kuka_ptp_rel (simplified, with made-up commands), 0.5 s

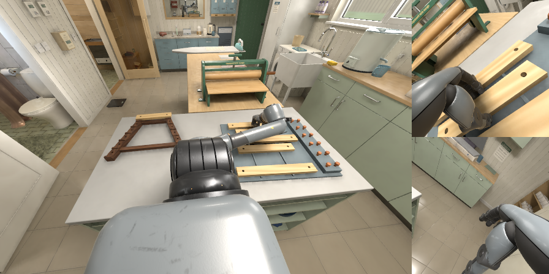R joints 80 53 -44 95 -116 94 -129, 586 -68 339, 0 0 -100, 100 0 0, 96, tips 17 -13 122, 29 106 123, 6 107 125, -18 107 121. L joints 0 44 12 91 8 -90 75, 442 649 41, 0 -1 -100, -7 -100 1, 40, tips 17 -19 123, 26 -75 125, 6 -75 125, -13 -40 63. Torso joints 709. Base. Head 83 45. Camera 60 81 587, 9 71 -70, 99 -12 0

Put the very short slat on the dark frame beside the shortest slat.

R: PTP_REL {A1 -0.06, A2 0.12, A3 0.06, A4 0.14, A5 0.05, A6 0.00, A7 0.03}
L: PTP_REL {A1 0.15, A2 0.69, A3 1.17, A4 1.59, A5 0.64, A6 -2.00, A7 -0.93}
L: GRIP(24.9)
L: SET_ring({ring_x -0.1, ring_y 0.0, ring_z -2.7})
